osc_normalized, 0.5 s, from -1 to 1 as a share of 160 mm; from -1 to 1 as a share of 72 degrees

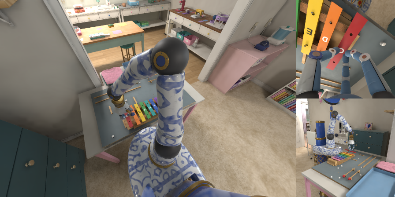R 365 115 91, -1 0 -100, 1 100 0, 9, tips 0 -26 146, 6 3 146, -4 3 146. Base. Camera 6 117 720, 53 -27 -80, -46 -89 0

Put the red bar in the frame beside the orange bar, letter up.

[0.002, -0.072, -0.057, -0.002, -0.019, 0.010, 0.72, 0.000, 0.026, -0.019, -0.020, -0.012, -0.032, 0.026, -0.012, -0.038, 0.000, 0.000, 0.000]
